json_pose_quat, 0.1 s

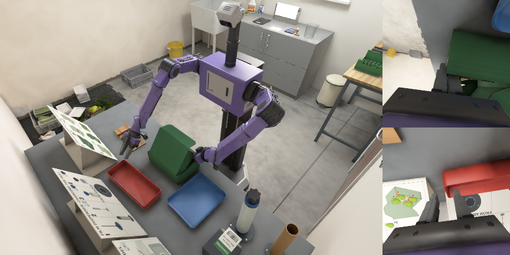R 723 -158 78, 70 8 -71, -11 99 0, 34. L 435 109 68, -1 -74 -67, 100 -1 -1, 7. Base. Camera 986 694 1066, -48 -53 -70, -73 68 -1
{"right": {"position": [0.723, -0.158, 0.078], "rotation": [0.380, -0.052, 0.923, 0.021], "gripper": 0.034}, "left": {"position": [0.435, 0.109, 0.068], "rotation": [0.283, 0.648, 0.645, -0.290], "gripper": 0.007}, "base": [0.000, 0.000, 0.000]}

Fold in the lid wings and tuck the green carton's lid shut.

{"right": {"position": [0.731, -0.157, 0.073]}, "left": {"position": [0.436, 0.108, 0.067], "gripper": 0.030}}
